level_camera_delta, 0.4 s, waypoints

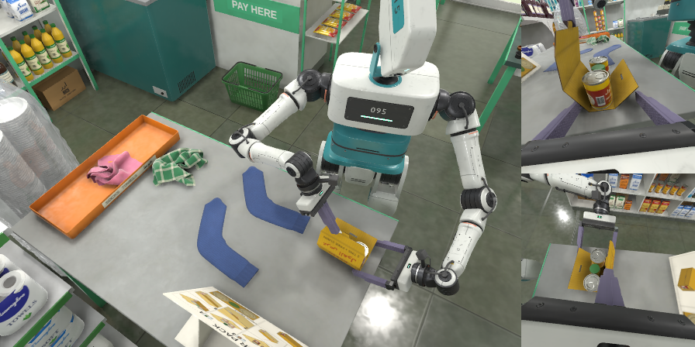R 192 993 604, 44 84 -31, -58 0 -81, 0. L 313 1151 588, -74 41 53, 59 0 81, 128. Base. Camera 1172, -3 76 65, 100 4 0

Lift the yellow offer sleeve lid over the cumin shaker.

R499501499500500500501 L478500507501500501472 B500500500
